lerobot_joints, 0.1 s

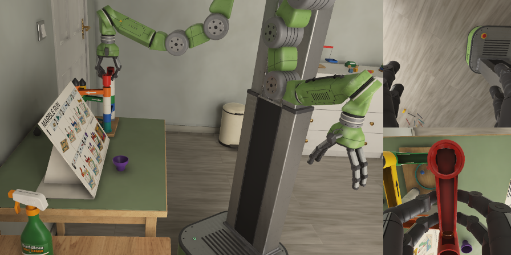R joints 41 6 43 61 124 143 -68, 431 -505 251, -1 0 -100, -87 49 1, 18, tips 18 -17 145, 18 17 145, -18 17 145, -18 -17 145. L joints 81 -33 38 108 60 -148 69, 122 445 212, 0 0 -100, 0 -100 0, 126, tips 18 74 147, 18 -74 147, -18 -74 147, -18 74 147. Torso joints 847. Base. Camera 979 875 688, -55 -73 -41, -82 56 9
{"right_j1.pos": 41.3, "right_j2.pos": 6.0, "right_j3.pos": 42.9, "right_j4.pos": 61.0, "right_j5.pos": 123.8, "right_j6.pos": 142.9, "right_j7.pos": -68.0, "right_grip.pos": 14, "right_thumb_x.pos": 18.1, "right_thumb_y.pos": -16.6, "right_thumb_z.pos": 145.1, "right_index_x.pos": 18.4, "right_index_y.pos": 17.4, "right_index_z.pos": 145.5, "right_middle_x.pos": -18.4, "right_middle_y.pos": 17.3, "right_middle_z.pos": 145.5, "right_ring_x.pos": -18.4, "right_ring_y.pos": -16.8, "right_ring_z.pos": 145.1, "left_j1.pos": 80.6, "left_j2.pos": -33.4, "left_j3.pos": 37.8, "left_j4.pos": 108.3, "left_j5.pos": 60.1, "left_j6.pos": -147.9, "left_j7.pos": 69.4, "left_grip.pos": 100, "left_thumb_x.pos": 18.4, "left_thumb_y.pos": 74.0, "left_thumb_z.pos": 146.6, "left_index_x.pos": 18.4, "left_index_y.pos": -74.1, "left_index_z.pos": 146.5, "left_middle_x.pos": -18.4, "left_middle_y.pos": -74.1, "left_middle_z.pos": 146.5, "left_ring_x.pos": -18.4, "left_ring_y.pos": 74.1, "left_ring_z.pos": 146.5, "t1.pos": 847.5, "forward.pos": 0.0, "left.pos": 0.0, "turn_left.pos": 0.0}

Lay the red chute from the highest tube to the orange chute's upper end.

{"right_j1.pos": 41.2, "right_j2.pos": 6.1, "right_j3.pos": 41.9, "right_j4.pos": 61.5, "right_j5.pos": 124.7, "right_j6.pos": 141.7, "right_j7.pos": -67.1, "right_grip.pos": 3, "right_thumb_x.pos": 17.8, "right_thumb_y.pos": 11.5, "right_thumb_z.pos": 130.0, "right_index_x.pos": 18.4, "right_index_y.pos": -24.5, "right_index_z.pos": 118.5, "right_middle_x.pos": -18.4, "right_middle_y.pos": -23.6, "right_middle_z.pos": 119.3, "right_ring_x.pos": -18.4, "right_ring_y.pos": 23.7, "right_ring_z.pos": 119.3, "left_j1.pos": 80.6, "left_j2.pos": -33.4, "left_j3.pos": 37.8, "left_j4.pos": 108.3, "left_j5.pos": 60.1, "left_j6.pos": -147.9, "left_j7.pos": 69.4, "left_grip.pos": 100, "left_thumb_x.pos": 18.4, "left_thumb_y.pos": 74.0, "left_thumb_z.pos": 146.6, "left_index_x.pos": 18.4, "left_index_y.pos": -74.1, "left_index_z.pos": 146.5, "left_middle_x.pos": -18.4, "left_middle_y.pos": -74.1, "left_middle_z.pos": 146.5, "left_ring_x.pos": -18.4, "left_ring_y.pos": 74.1, "left_ring_z.pos": 146.5, "t1.pos": 847.5, "forward.pos": 0.0, "left.pos": 0.0, "turn_left.pos": 0.0}
